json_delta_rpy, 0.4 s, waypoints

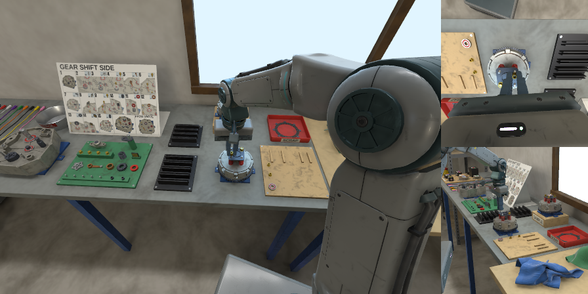R 428 299 129, 1 0 -100, -38 92 0, 9. Base. Head 21 46. Camera -1 178 617, 65 24 -72, 35 -94 0

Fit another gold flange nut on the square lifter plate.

{"arm": {"position": {"x": -1.2, "y": 0.1, "z": -1.9}, "rotation": {"roll": -0.1, "pitch": -0.1, "yaw": -0.1}, "grip": 0.00}, "base": {"forward": 0.1, "left": 0.0, "turn_left": 0.0}, "head": {"pan": -0.1, "tilt": 0.0}}
